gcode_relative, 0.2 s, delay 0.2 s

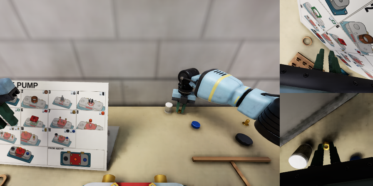R 683 -232 26, 1 -1 -100, -33 -94 1, 16. L 442 386 185, 1 0 -100, 50 -87 0, 14. Base. Camera 236 0 407, 86 0 -51, 0 -100 0

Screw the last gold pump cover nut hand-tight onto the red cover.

T1 G91 G1 X-31.5 Y26.5 Z15.9 A0.2 B0.1 C10.6 S0.0
